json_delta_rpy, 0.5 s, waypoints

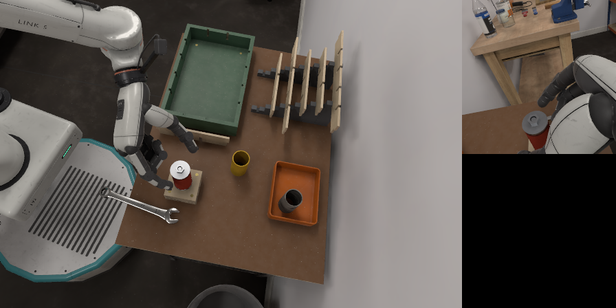R 547 129 138, 74 -10 -67, -14 -99 0, 51, tips 21 16 177, 21 116 178, 9 61 106, -14 57 94, -30 56 85. Camera 701 -68 772, -8 39 -92, 93 36 7

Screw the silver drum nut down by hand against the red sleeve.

{"arm": {"position": {"x": 31.3, "y": 12.9, "z": 0.3}, "rotation": {"roll": 0.0, "pitch": 0.2, "yaw": -0.2}, "grip": 0.37, "thumb": {"thumb_x": -0.2, "thumb_y": 0.0, "thumb_z": 0.0}, "index": {"index_x": 0.5, "index_y": -0.3, "index_z": 0.4}, "middle": {"middle_x": 0.0, "middle_y": 0.0, "middle_z": -0.3}, "ring": {"ring_x": -0.1, "ring_y": 0.1, "ring_z": -0.2}, "little": {"little_x": 0.5, "little_y": 0.0, "little_z": 0.0}}}
